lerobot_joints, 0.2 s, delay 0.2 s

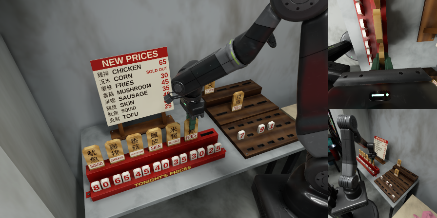R joints -60 32 98 0 51 -51, 332 340 121, 0 0 -100, 93 36 0, 11. Torso joints 490. Base. Camera -294 399 685, 79 5 -61, 3 -100 -5
{"j1.pos": -59.8, "j2.pos": 31.7, "j3.pos": 97.7, "j4.pos": 0.2, "j5.pos": 50.6, "j6.pos": -51.4, "grip.pos": 10, "t1.pos": 490.4, "forward.pos": 0.0, "left.pos": 0.0, "turn_left.pos": 0.0}

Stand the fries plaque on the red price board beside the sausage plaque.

{"j1.pos": -59.8, "j2.pos": 31.7, "j3.pos": 97.7, "j4.pos": 0.1, "j5.pos": 50.5, "j6.pos": -51.4, "grip.pos": 26, "t1.pos": 490.4, "forward.pos": -0.2, "left.pos": 0.0, "turn_left.pos": 0.0}
